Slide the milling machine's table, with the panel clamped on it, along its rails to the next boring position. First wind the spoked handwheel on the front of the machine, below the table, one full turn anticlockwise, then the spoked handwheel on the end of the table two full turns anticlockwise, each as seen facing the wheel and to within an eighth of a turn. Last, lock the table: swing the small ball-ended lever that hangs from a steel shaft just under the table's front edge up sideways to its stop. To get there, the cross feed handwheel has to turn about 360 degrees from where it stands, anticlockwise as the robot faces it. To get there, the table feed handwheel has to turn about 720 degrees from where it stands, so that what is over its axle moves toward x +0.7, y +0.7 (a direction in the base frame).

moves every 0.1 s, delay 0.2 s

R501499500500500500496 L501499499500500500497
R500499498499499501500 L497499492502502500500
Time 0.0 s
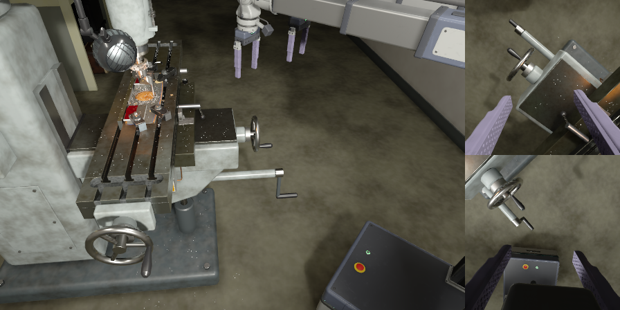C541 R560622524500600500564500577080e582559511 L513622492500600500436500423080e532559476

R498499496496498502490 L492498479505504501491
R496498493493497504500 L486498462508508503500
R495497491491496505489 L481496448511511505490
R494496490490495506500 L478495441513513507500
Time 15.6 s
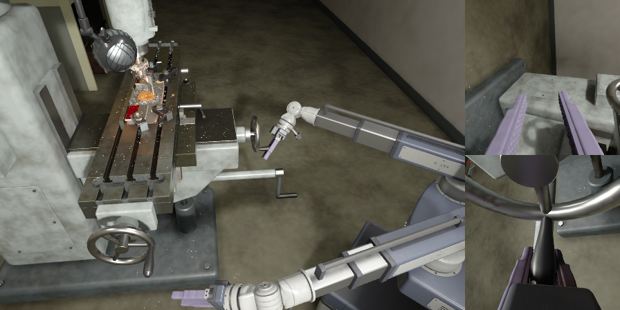C541 R536727498447569451492554584023e590684516 L466707336408536516463407496041e547684334

hold
R500499500500500500500
L500499500
R501499500499500500500 L500499501
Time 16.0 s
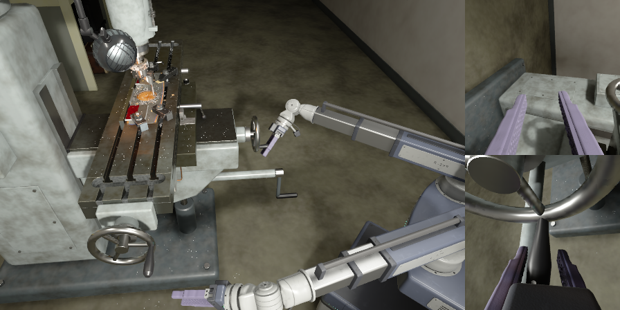C541 R535727503447570452492553585041e589684520 L466707336408536516463407496041e547684334

R503496501496500500500
R505492503493500500500
R508488506489500499500
R511483509485500499500
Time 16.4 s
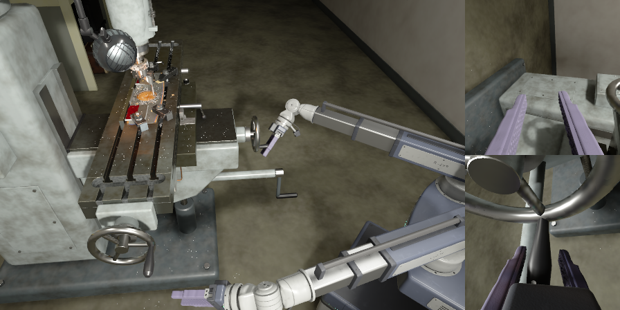C541 R536727503447569451492554584041e590684520 L465707336408536516463407496041e546684335

R514480515483500499500
R516479519484500499500
R515482519486500499500
R513486516490500499500
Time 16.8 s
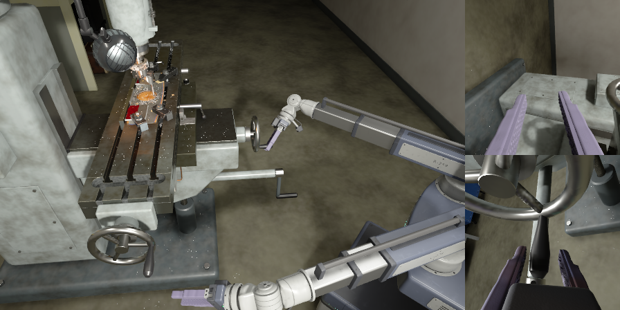C541 R540721507448560439493568573041e592684530 L465707336408536516463407496041e546684335

R508491510494500499500
hold
hold
hold
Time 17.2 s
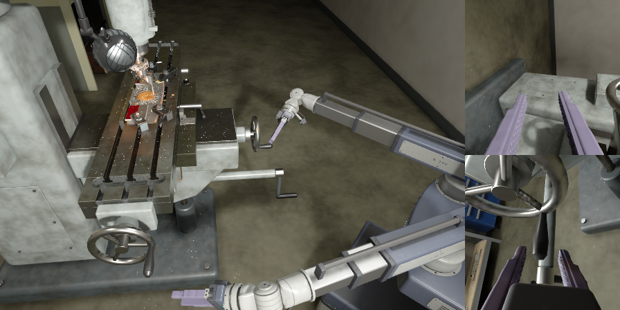C541 R545716513449551431494578562041e595684540 L465707336408536516463407496041e546684334

R500498500 L501497500
R500494500e500495500 L501493500e500495500
R500488500e500489500 L501487500e500489500
R501481500e500482500 L500480500e500482500
R501475500e500478501 L500475500e500478500
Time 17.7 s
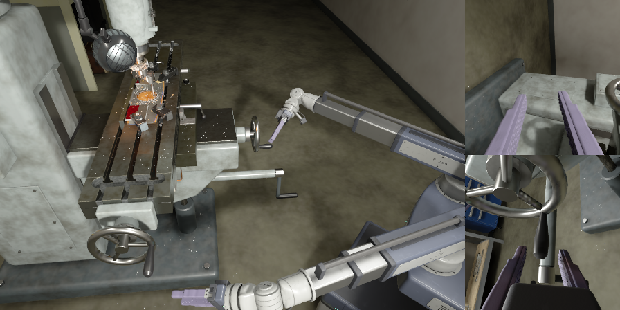C541 R545715513449551431495579562041e595683540 L466706336408536516463407496041e547683335

R501470500e501476502 L500470500e501476500
R500467500e501476502 L501467500e502476500
R500469501e500476502 L501468500e502476500
R500471501e500476501 L501471500e501476500
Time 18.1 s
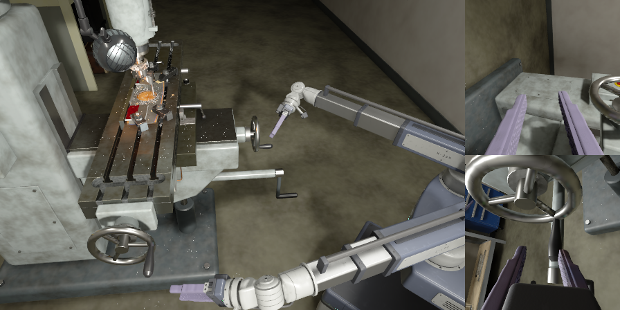C541 R545705513449550430494579561041e596672540 L465696336408535516464407496041e547672334

R501473500e500476500 L500473500e500476500
R501472500e500476500 L500472500e500476500
R501472500e500476500 L501472501e500476500
R500471500e500476501 L501471501e501476500
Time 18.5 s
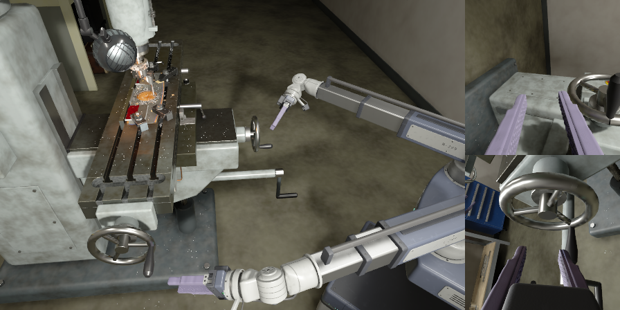C541 R545695513448549430494579561041e596662540 L465686336408535516464407496041e547662334

R500472500e500476500 L501472501e500476500
R500472500e500476500 L500472500e500476500
R501473500e500476500 L500473500e500476500
R501473500e500476500 L501472500e500476500
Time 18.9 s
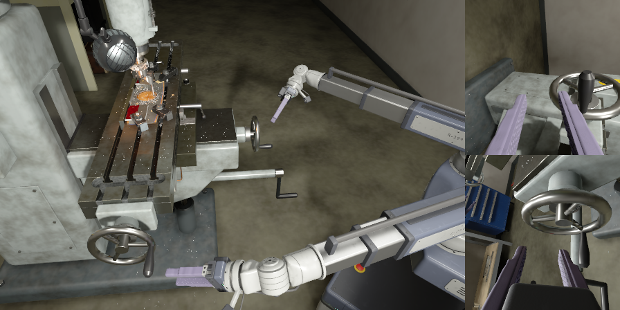C541 R544684513448549430494579561041e596652540 L466675336408535516464407496041e547652334

R501472500e500476501 L501472500e501476500
R500473500e500476501 L501473500e500476500
R500477501e499476500 L500477500e499476500
R500483501e499481499 L500483500e499481500
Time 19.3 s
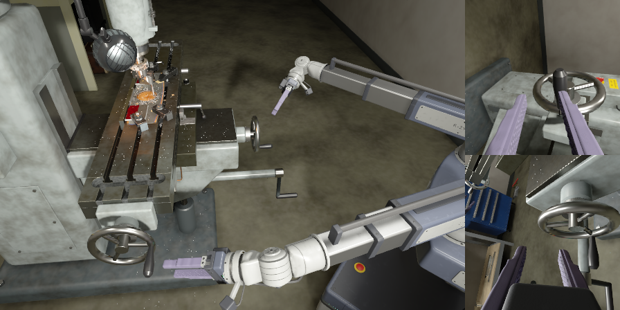C541 R545675513448549430494579561041e596642540 L466665336408535516464407496041e547642334

R501490500e499490500 L500490501e499490500
hold
hold
L501499500
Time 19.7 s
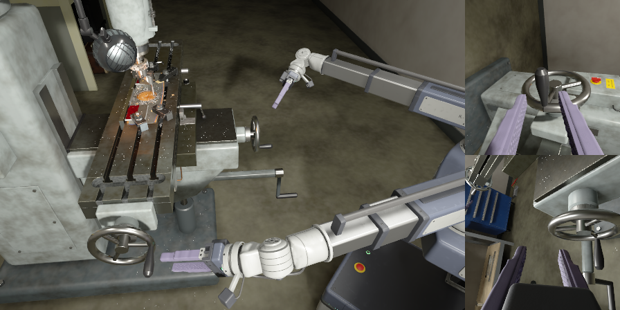C541 R544669513449551431495578562041e595637540 L465660336408536516463407496041e546637334

hold
hold
L495500501500500499500
L488503501500500498500
L481506502500500497500
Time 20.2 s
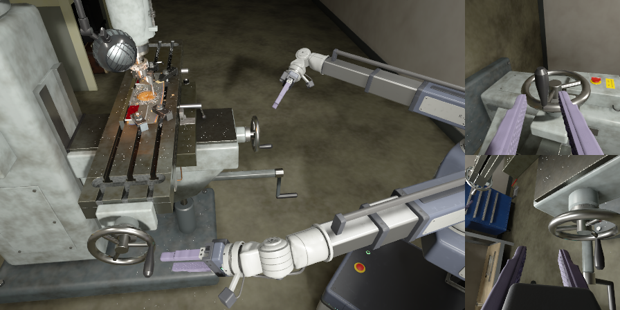C541 R545669513449551431495578562041e595637540 L465660336408536516463407496041e547637334

L477508502500500496500
L474509503501500495500
L475510504501500494500
L480509504501500495500
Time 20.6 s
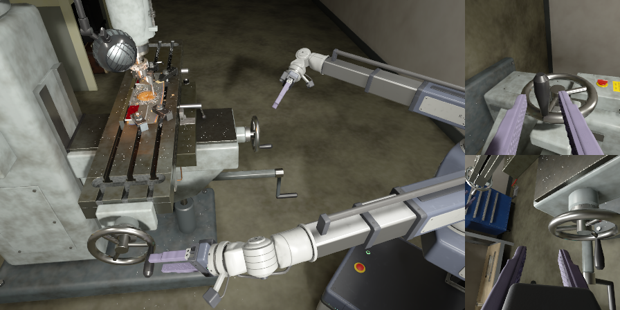C541 R545669513449551431495578562041e595637540 L457663336410541516458409496041e539637334

L486507503500500496500
L492504502500500497500
hold
hold
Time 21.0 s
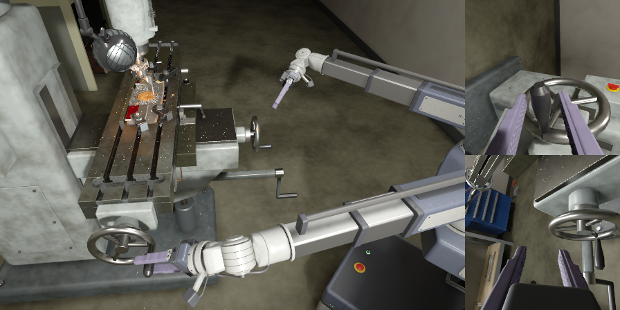C541 R545669513449551431495578562041e595637540 L450667337413547516452412495041e529637335

L501498500500500500495
L501498500
hold
hold
L501498500500500500495
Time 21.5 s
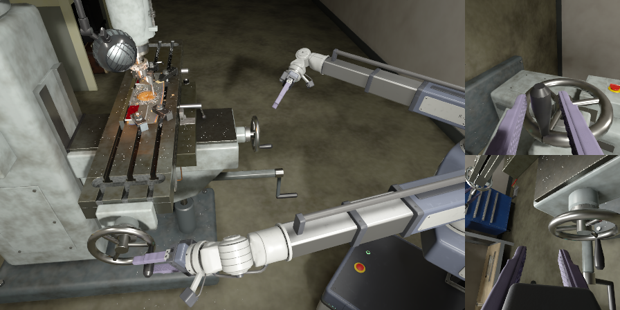C541 R545669513449551431495578562041e595637540 L449667338414548516451413495040e527637335

hold
L501498500500500500495
hold
L501499501500500500495
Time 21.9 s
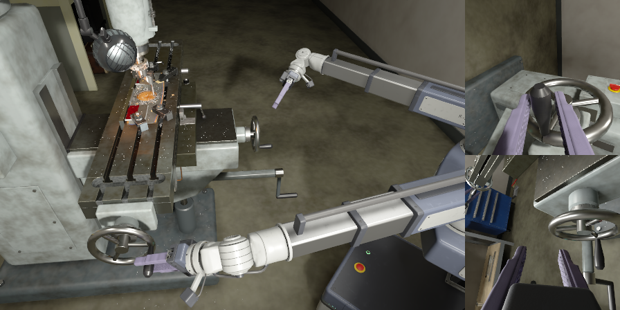C541 R545669513449551431495578562041e595637540 L449667338413547516451413495031e527637335

hold
L500498501500500500495
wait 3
L500488500499500506500
L498477500499500512500
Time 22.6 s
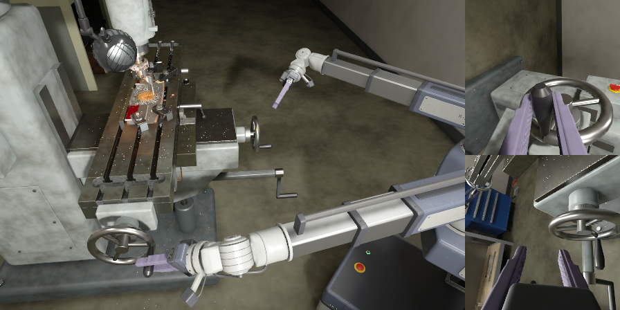C541 R545669513449551431495578562041e595637540 L449667338414548516451413495023e527637335

L490464500499500518500
L479459498498500520500
L469462497498499518500
L463469496499499514500
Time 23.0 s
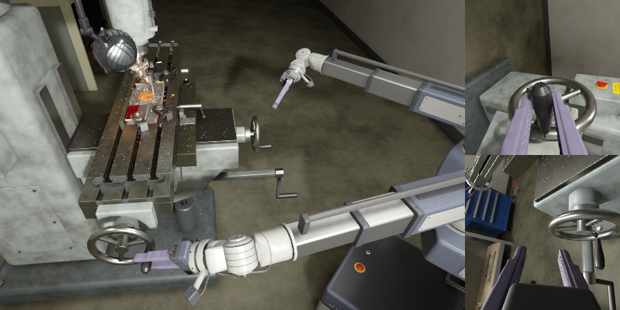C541 R545669513449551431495578562041e595637540 L449661337409537516462408496024e530637335

L458479496500500510500
L455487496500500506500
L455497496500500501500
L455506495500500497500
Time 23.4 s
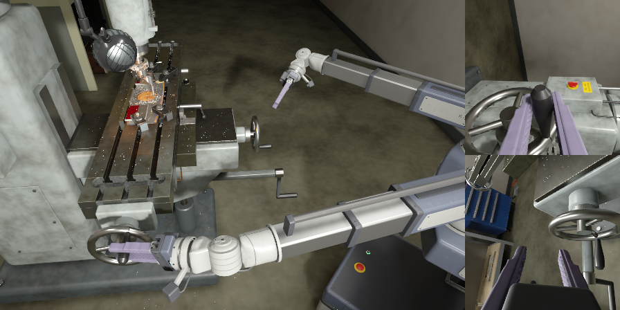C541 R545669513449551431495579562041e595637540 L435649336403519515480402498024e520637334

L458516496500500492500
L462524496501500488500
L468532497501500484500
L475538498502500480500
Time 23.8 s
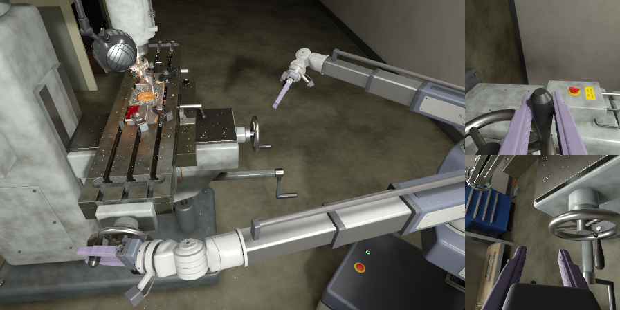C541 R545669513449551431495578562041e595637540 L419652334404523516476403498024e504637331

L483544498502499476500
L491548499502499474500
L503549500502499472500
L513547501503500470500
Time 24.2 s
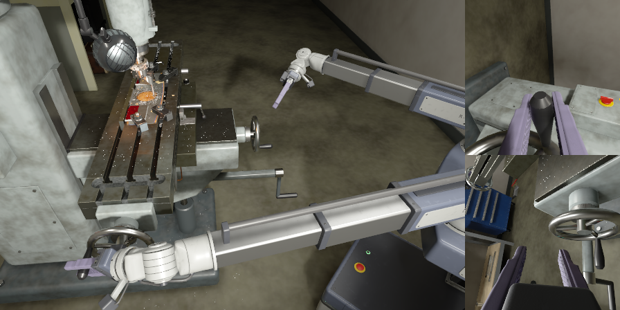C541 R545669513449551431494578562041e595637540 L411666333413547517452412495024e489637329

L523544502503500470500
L531537502502500471500
L538529503501500475500
L541518503501500482500
